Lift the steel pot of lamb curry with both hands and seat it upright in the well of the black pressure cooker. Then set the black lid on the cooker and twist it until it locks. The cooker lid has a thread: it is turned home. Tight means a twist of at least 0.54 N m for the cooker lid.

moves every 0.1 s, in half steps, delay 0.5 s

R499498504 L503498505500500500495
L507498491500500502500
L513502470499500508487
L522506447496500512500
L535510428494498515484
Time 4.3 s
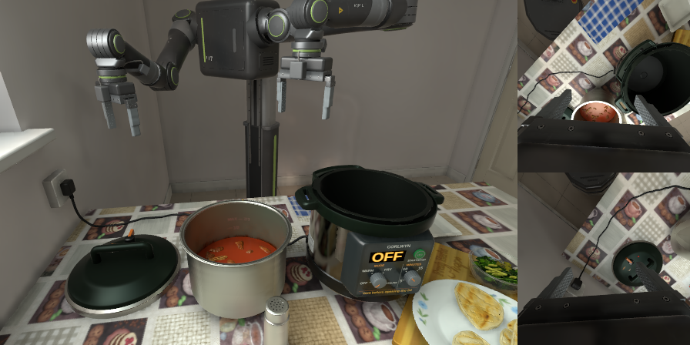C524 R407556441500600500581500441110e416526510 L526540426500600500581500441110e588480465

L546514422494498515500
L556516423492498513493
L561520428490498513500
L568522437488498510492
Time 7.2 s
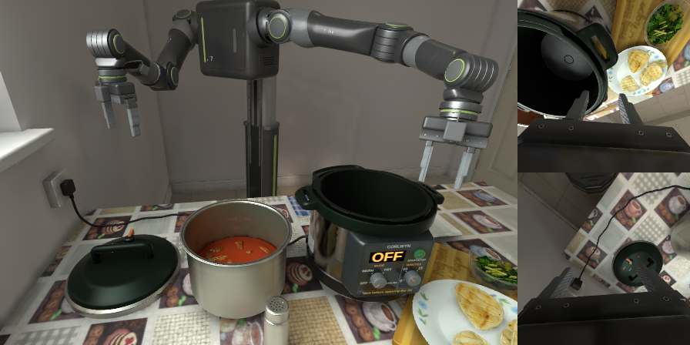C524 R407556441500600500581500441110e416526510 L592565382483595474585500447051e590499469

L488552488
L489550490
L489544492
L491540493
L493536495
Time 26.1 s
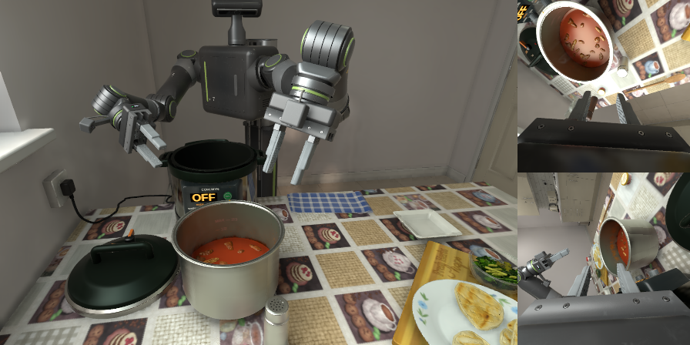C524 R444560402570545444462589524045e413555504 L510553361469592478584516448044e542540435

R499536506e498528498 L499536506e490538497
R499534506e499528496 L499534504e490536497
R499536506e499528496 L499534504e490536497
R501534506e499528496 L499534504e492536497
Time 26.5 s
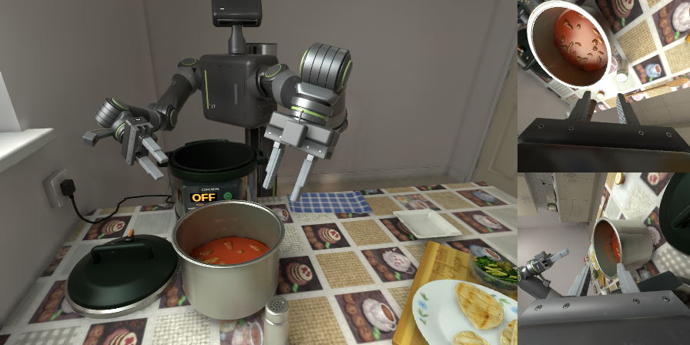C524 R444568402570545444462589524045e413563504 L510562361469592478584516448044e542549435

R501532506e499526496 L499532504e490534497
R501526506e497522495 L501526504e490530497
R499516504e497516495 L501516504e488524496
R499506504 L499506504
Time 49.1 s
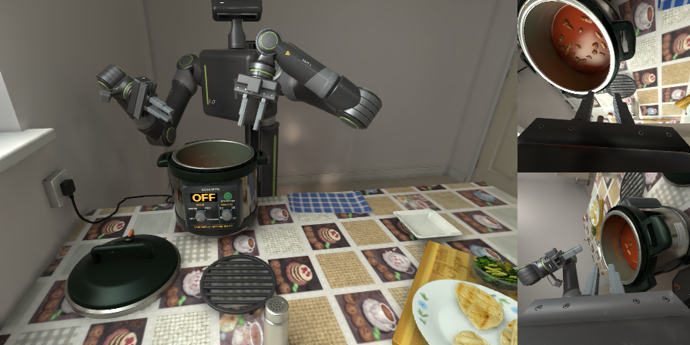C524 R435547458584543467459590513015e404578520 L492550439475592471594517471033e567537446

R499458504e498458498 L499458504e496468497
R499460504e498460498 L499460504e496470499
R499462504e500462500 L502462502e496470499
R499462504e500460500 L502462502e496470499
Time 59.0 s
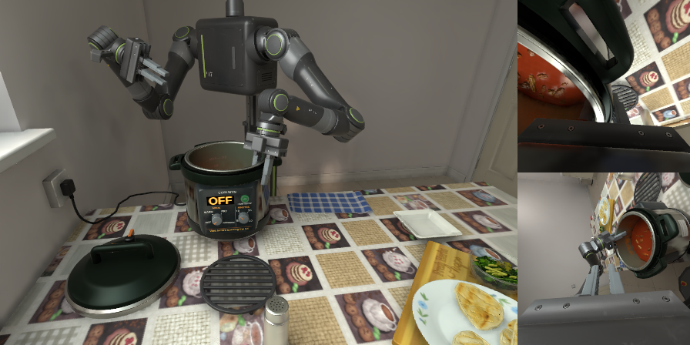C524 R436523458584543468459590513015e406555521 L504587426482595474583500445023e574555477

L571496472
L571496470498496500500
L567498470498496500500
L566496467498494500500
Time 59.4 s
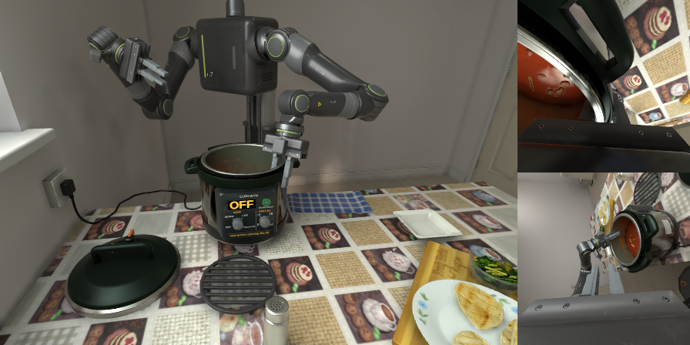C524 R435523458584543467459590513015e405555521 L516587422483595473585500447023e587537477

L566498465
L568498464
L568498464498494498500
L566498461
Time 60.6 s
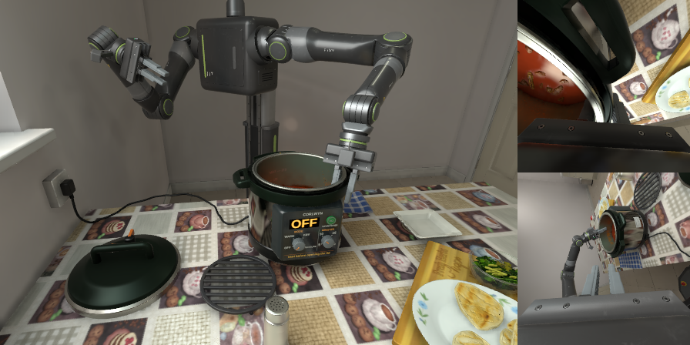C524 R435523458584543467459590513015e405555521 L552587401482595473586502449024e595507475

L560498460498498498500
L560498460
L560496460
L559496460496496497500
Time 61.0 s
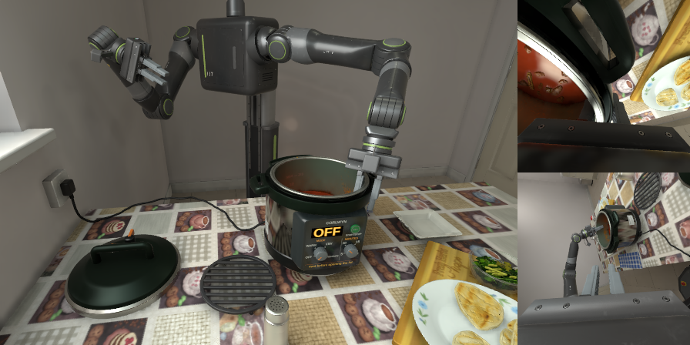C524 R435523458584543467459590513015e405555521 L563587393482595473585501448024e594512474

L556498462498498498500
L549498469
L535498479
L524498489
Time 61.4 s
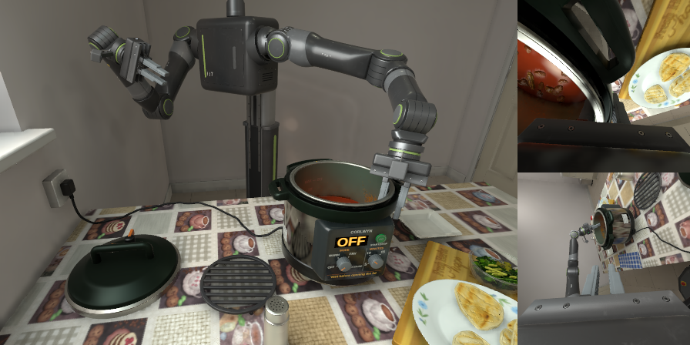C524 R435523458584543467459590513015e405555521 L574587385482595474585501447024e590519471

hold
hold
hold
hold
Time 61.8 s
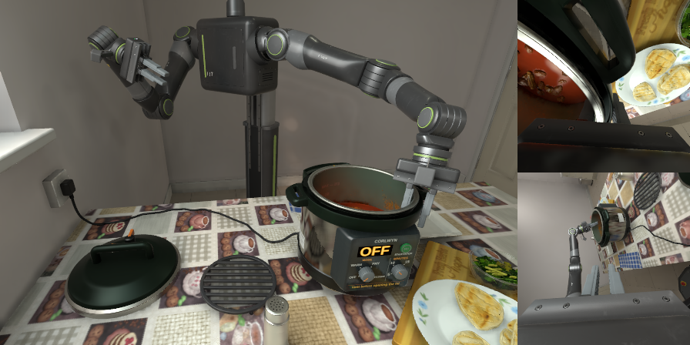C524 R435523458584543467459590513015e405555521 L583587378482595474584501446024e585524465

hold
hold
hold
hold
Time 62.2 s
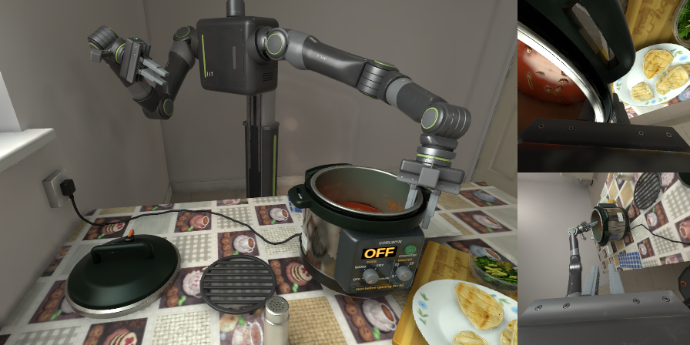C524 R435523458584543467459590513015e405555521 L583587378482595474584501446024e584524465

hold
hold
hold
hold
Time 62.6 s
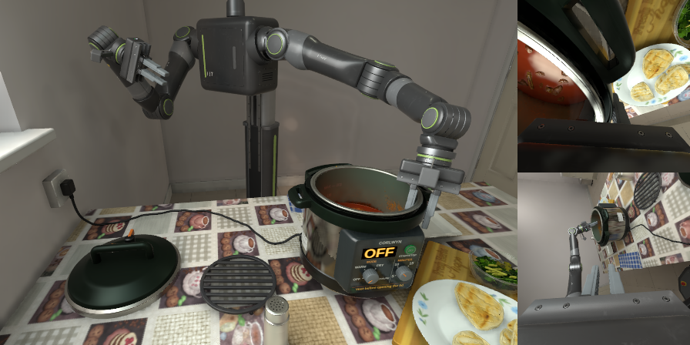C524 R435523458584543467459590513015e405555521 L583587378482595474584501446024e584524465

hold
hold
hold
hold
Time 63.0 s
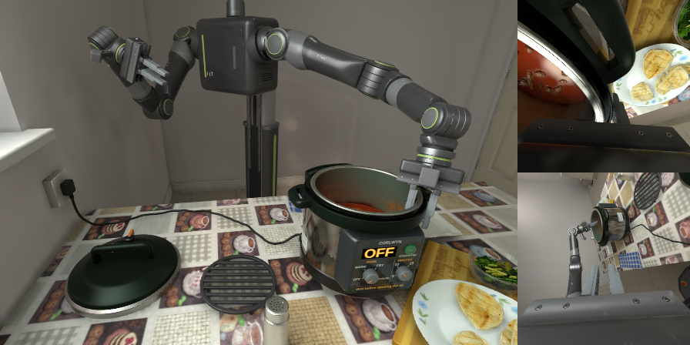C524 R435523458584543467459590513015e405555521 L583587378482595474584501446024e584524465

hold
hold
L502500502500500500500
hold
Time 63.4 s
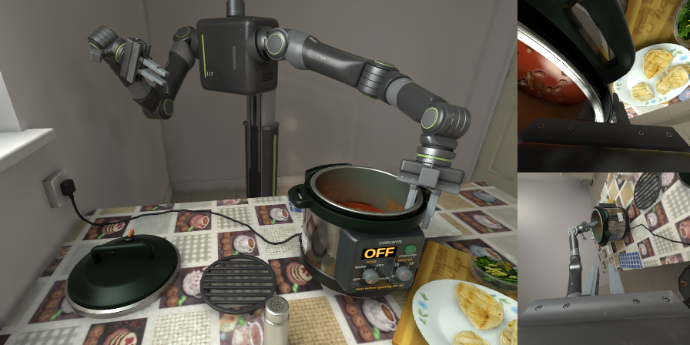C524 R435523458584543467459590513015e405555521 L583587378482595474584501446024e584524465

hold
hold
hold
R500498502 L499498504
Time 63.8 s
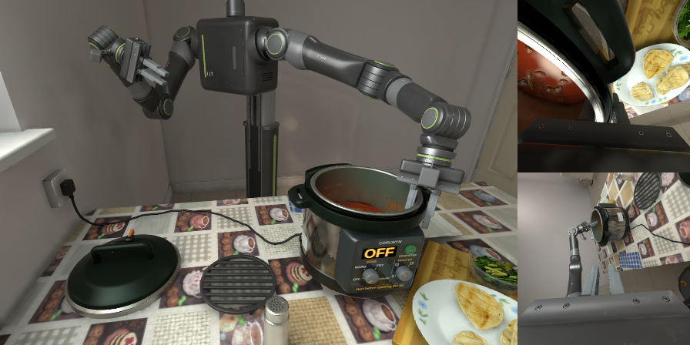C524 R435523458584543467459590513015e405555521 L583587378482595474584501446024e584524465

hold
hold
hold
L497496504500500500500
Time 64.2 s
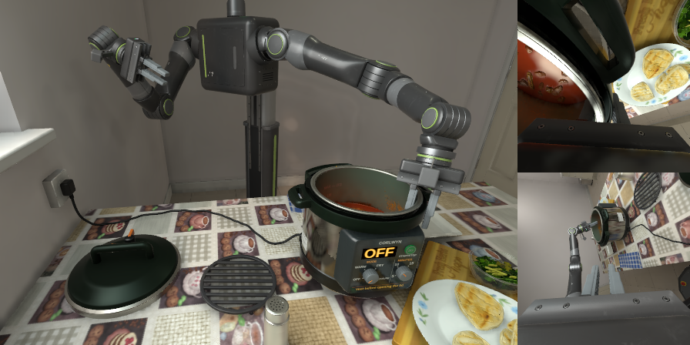C524 R435523458584543467459590513015e405555521 L583587378482595474584501446024e584524465

hold
hold
hold
L497496504500500500527
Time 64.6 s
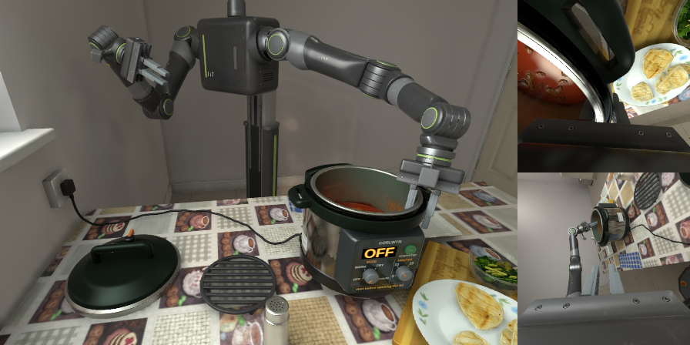C524 R435523458584543467459590513015e405555521 L583587378482595474584501446023e585523465

hold
hold
hold
hold
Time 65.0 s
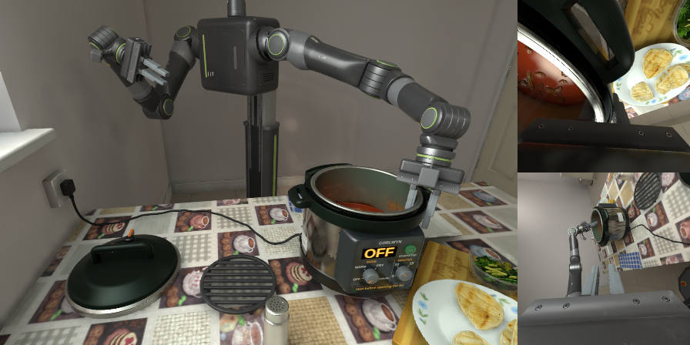C524 R435523458584543467459590513015e405555521 L583587378482595474584501445023e585523465

hold
L503494507500498500500
R501498504 L513474508498496500500
L521452511
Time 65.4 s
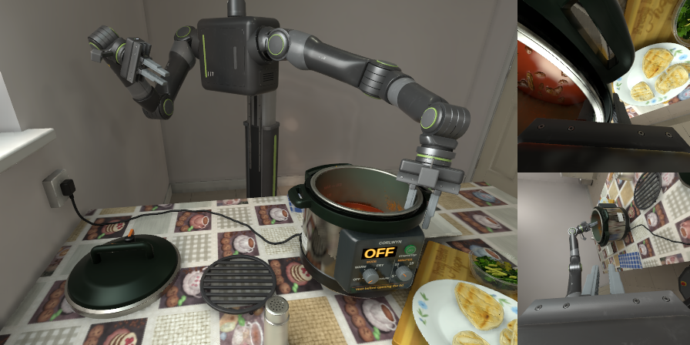C524 R435523458584543467459590513015e405555521 L582587378482595474584501445040e585523465

R499498506 L519436519
L515432524
L511438522
L508450517
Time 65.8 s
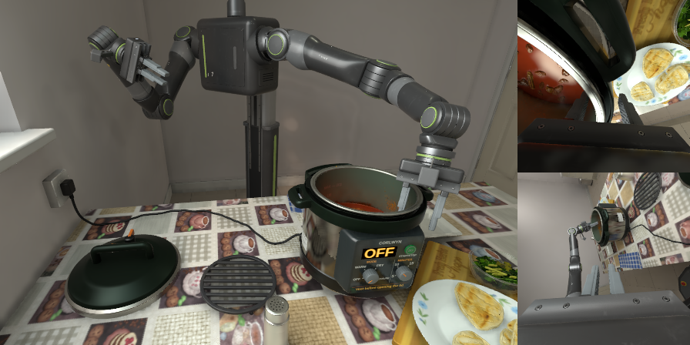C524 R435523458584543467459590514015e405555521 L583585378482595473585501447050e586521466

L504470513
hold
L499498506
hold
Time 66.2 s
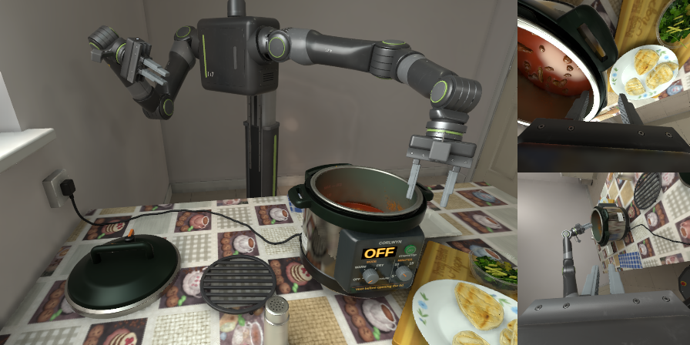C524 R435523458584543467459590513015e405555521 L587572382483595473585500447050e591507469

hold
hold
L499494508
L499494510
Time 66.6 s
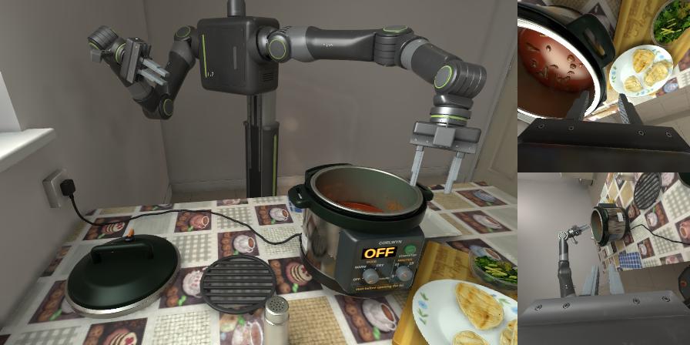C524 R435523458584543467459590514015e405555521 L588568382483595473585500447050e592502470

hold
hold
hold
L483480508502492502500
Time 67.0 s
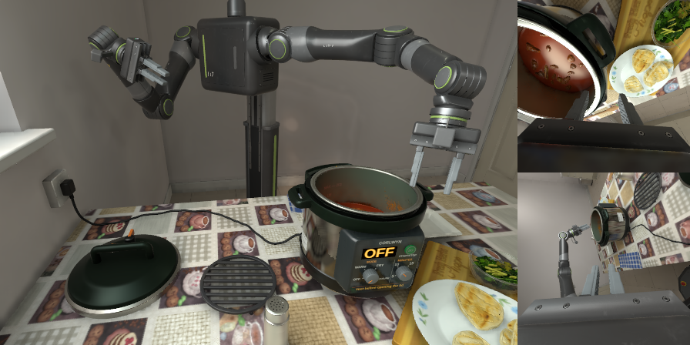C524 R435523458584543467459590513015e405555521 L588568383483595473585500447050e592502470

L463464507503484507500
L445458504505476509500
L435460504508470511500
L433466504510470514500
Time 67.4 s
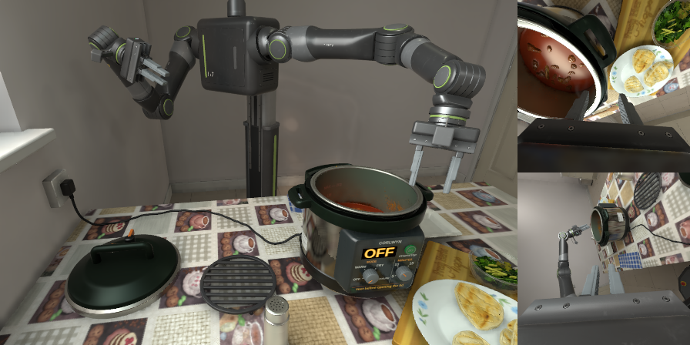C524 R435523458584543467459590513015e405555521 L588568383483595473585500447050e592501470

L435478502510470516500
L435488502510470516500
L431494502510468514500
L429498500510468514500
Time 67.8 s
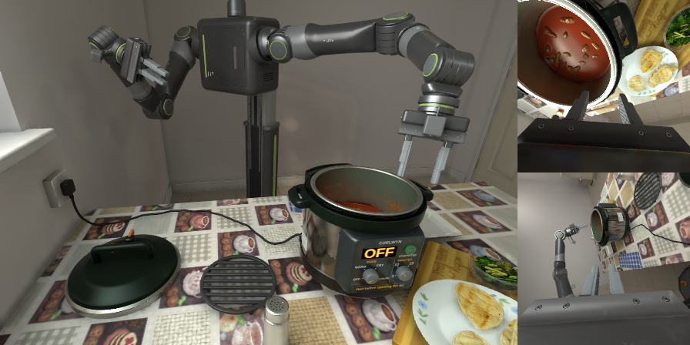C524 R435523458584543467459590513015e405555521 L576561383481595474592508463050e591493469

L425502499510470514500
L421506498510470514500
L420510496512470514500
L420512496512470514500
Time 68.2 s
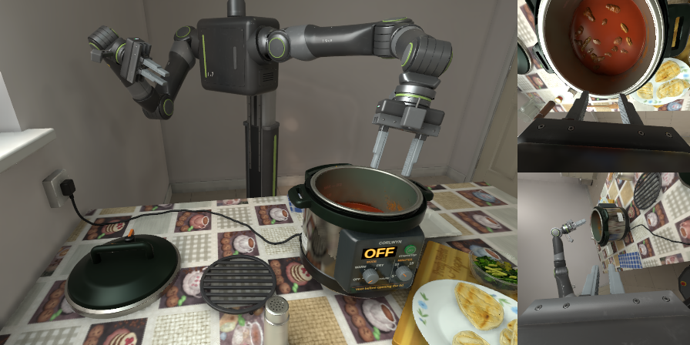C524 R436523458584543467459590513015e405555521 L561558382477595477597520487050e589499467

L416514496512470512500
L411514497512470512500
L410516497514470512500
L408518496514470512500
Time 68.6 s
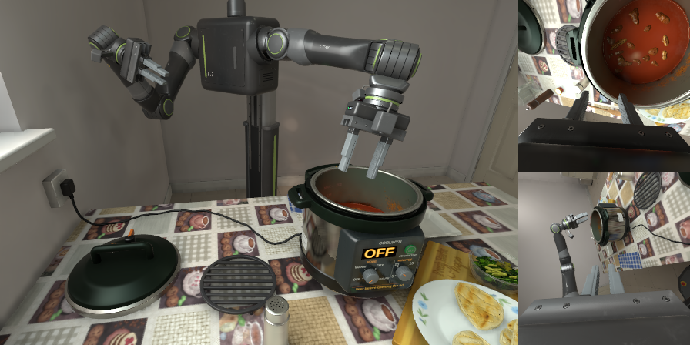C524 R435523458584543467459590513015e405555521 L544560380472594479594530512050e584513461

L406520496512470512500
L403520498514470512500
L401520499514470512503
L399522499515470510500
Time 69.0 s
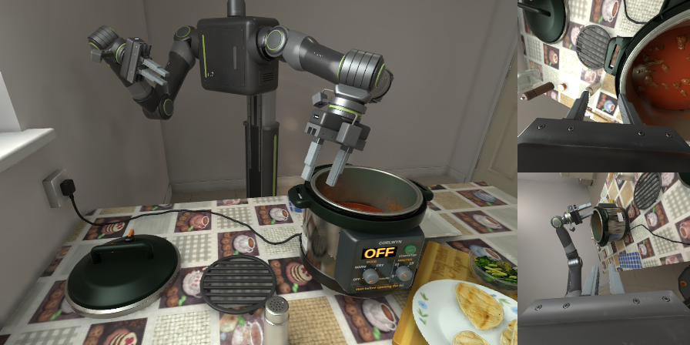C524 R435523458584543467459590513015e405555521 L524564378468593482586536537050e572528454

L397522499515470510500
L396520503515470510500
L398520505515470510500
L398518505515472510500
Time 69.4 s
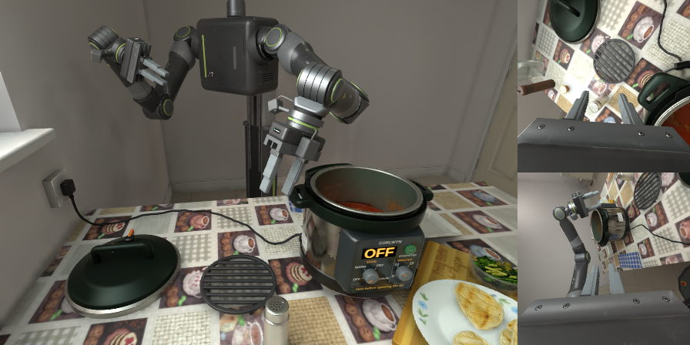C524 R435523458584543467459590513015e405555521 L503569377464592485571538560050e555539448

L398518507513472510500
L397518511513470510500
L397518515515470510500
L398518517515470510500
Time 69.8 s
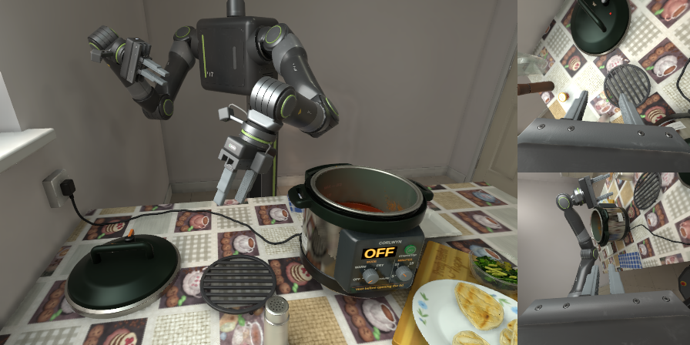C524 R435523458584543467459590513015e405555521 L479574377460591487551534579053e535547445

L400518521515470510500
L403518526515470510500
L407522529513470510500
L417530530512470512500
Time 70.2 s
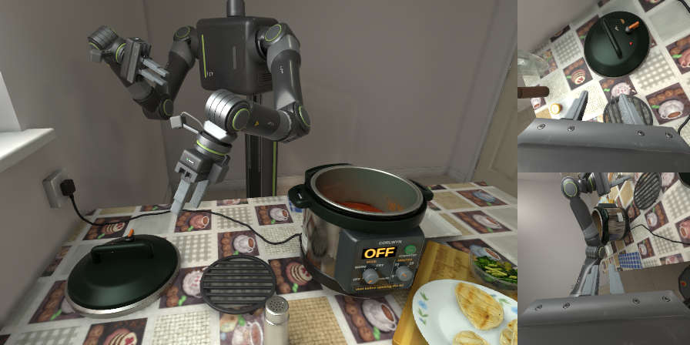C524 R435523458584543467459590513015e405555521 L456579378456589488529527592053e517550446

L431536532512472512500
L449532529509478507500
L466526523505484505500
L482514513501490504500
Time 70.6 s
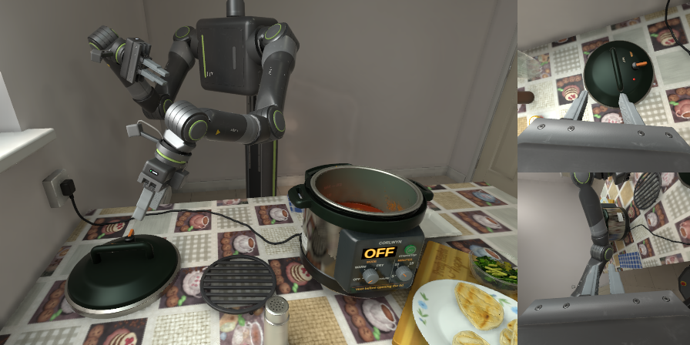C524 R435523458584543467459590513015e405555521 L434584383452587487505517598053e501552449

hold
L499496504500500500500
hold
L499500504
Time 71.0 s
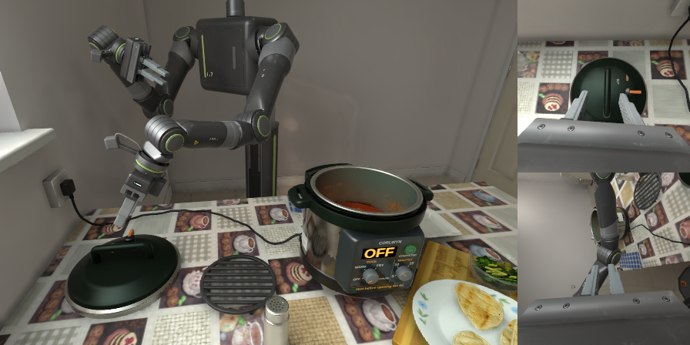C524 R435523458584543467459590513015e406555521 L422592388449585485487509599053e494556455

L494518501
L488538500500502500495
L484554498
L484562498500500500493
L486554500
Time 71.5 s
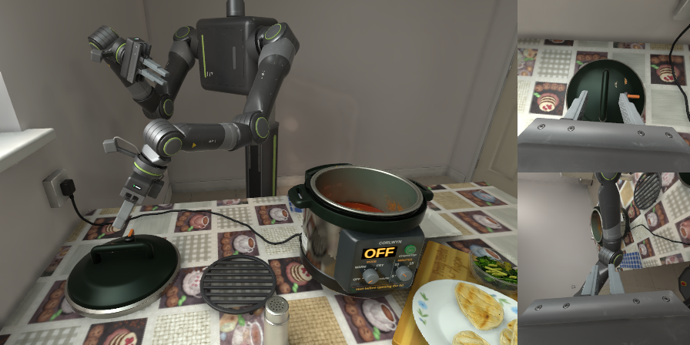C524 R435523458584543467459590513015e406555521 L421592389449584484485509598053e494557456

L490542501500500500494
L494534501
L493526503
L497514504
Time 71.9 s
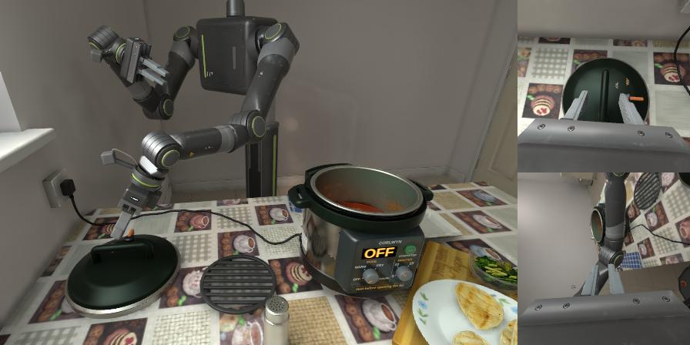C524 R435523458584543467459590513015e405555521 L418603388448584485486508599053e489555456

hold
hold
L501496506498500500460
L501496506498500500460
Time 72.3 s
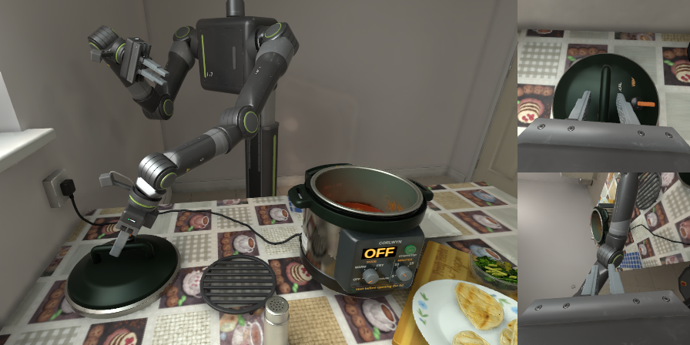C524 R435523458584543467459590513015e406555521 L416613387448584486486508599044e484551455

L501496506500500500460
hold
L503496507500500500467
hold
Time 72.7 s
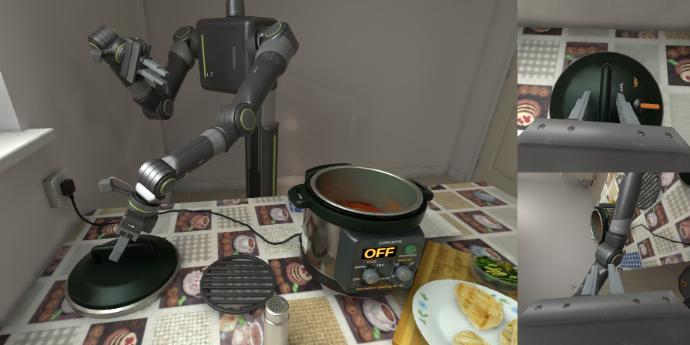C524 R435523458584543467459590513015e406555521 L415614387448584485486508599044e484550454

hold
hold
hold
hold
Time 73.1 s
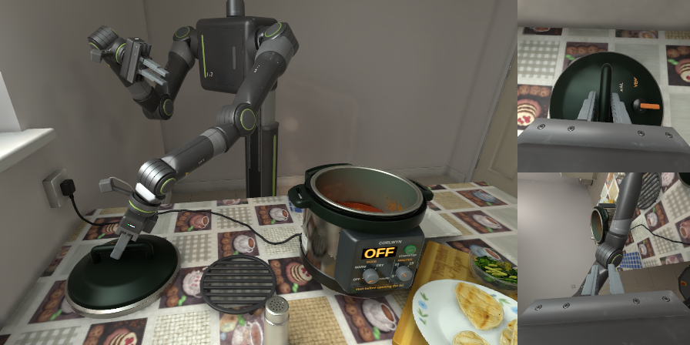C524 R435523458584543467459590513015e406555521 L415614387448584485486508599019e484551455

hold
L507474505
L516448504
L528418504498502502500
L544400506497504504500
L560402507497506504500
L568408506497508504500
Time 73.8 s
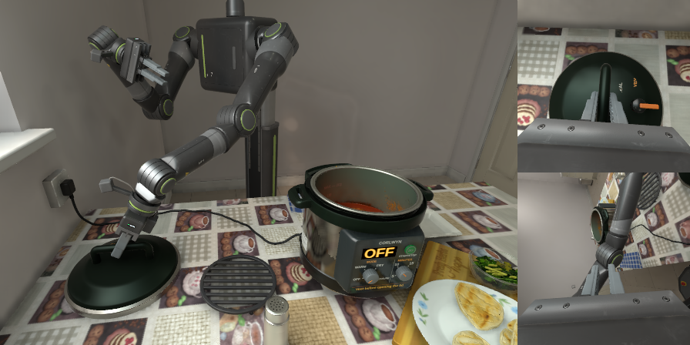C524 R435523458584543467459590514015e406555521 L416614387449585486486508599018e485552455

L572416507498508502500
L572416505498508502500
L572416507498508502500
L574416507498508502500
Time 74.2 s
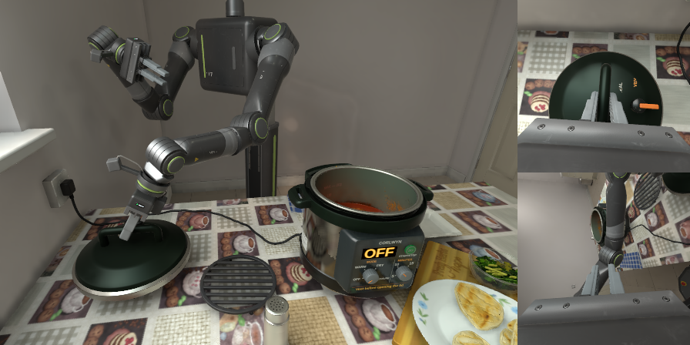C524 R435523458584543467459590513015e406555521 L426597388449585487488508599018e497558455

L574416507498508502500
L574416507498508502500
L574416507498508502500
L574416507498508502500
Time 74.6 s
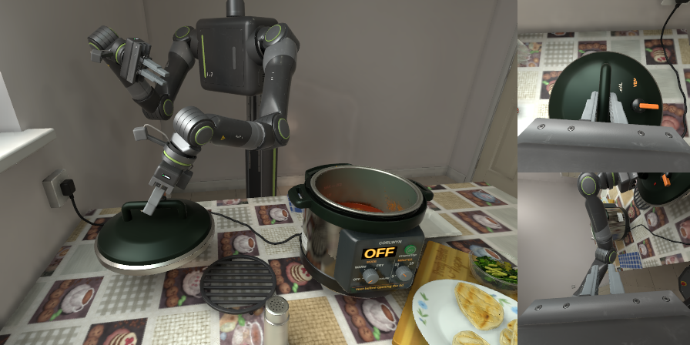C524 R435523458584543467459590514015e405555521 L443582389448585490494508600018e512557451

L575420509498508502500
L579424510498508502500
L588436509498508502500
L596450508498508502500
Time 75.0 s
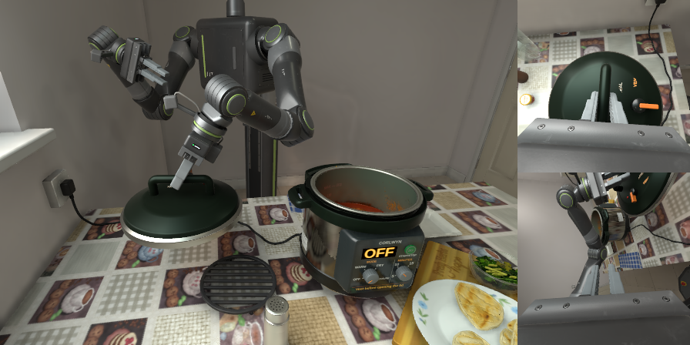C524 R435523458584543467459590513015e405555521 L460566390447585493500508600018e529550447

L602470509498508500500
L604482509498508500500
L604490509500506500500
L603492511500506500500
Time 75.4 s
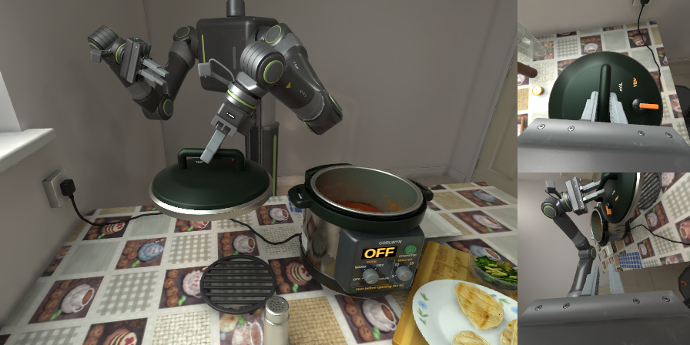C524 R435523458584543467459590513015e405555521 L477552391446584497506508599018e547539445

L601492511498506498500
L603492511498506498500
L603494511500508498500
L603496513500508498500
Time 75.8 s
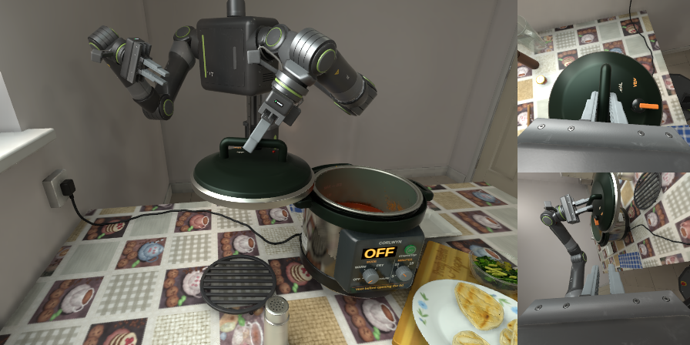C524 R436523458584543467459590513015e405555521 L500550392446584500513508599018e568528451

L603498513500506500500
L603498511500506500500
L597496512500506498500
L585496513500506498500
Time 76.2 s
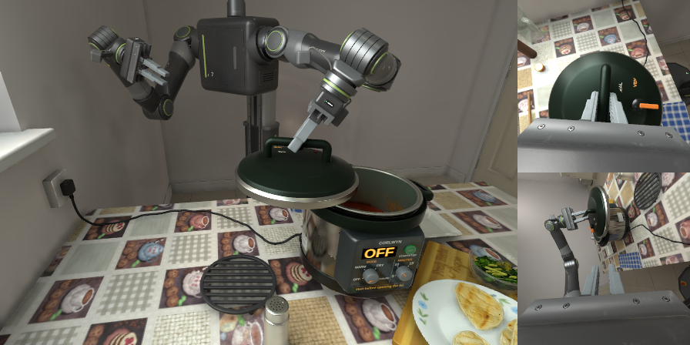C524 R435523458584543467459590513015e405555521 L523550393446584503519509598018e582514459

L565496514500504500500
L545494511500502500500
L523492511
hold
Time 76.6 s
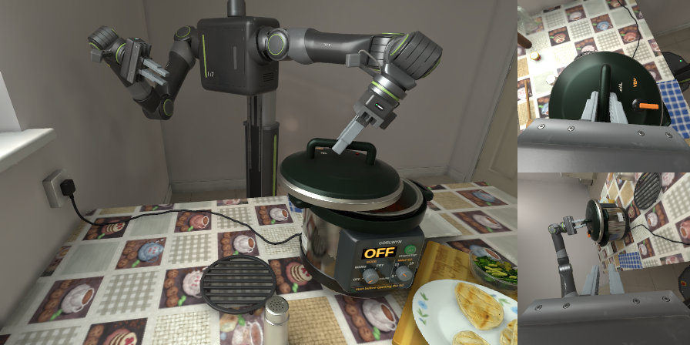C524 R436523458584543467459590513015e405555521 L546551394446584506524509597018e588504465

L499490508
hold
hold
L500502512
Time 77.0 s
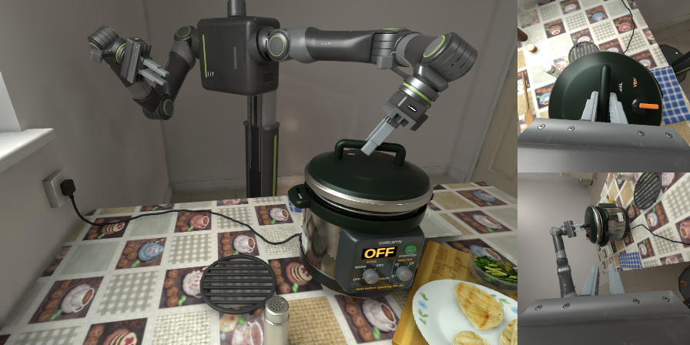C524 R436523458584543467459590514015e405555521 L557552395447584507526508596018e589502466

L500514516
L500518516
L500514514
L501510510
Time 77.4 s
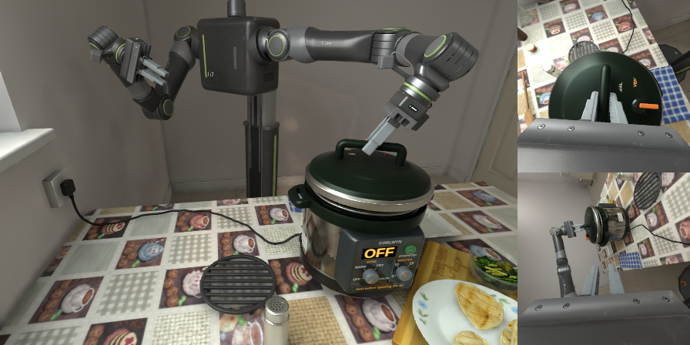C524 R435523458584543467459590514015e405555521 L557552395447584508526508596018e588502465

L499506508
L499502504
L498502502
L500502502
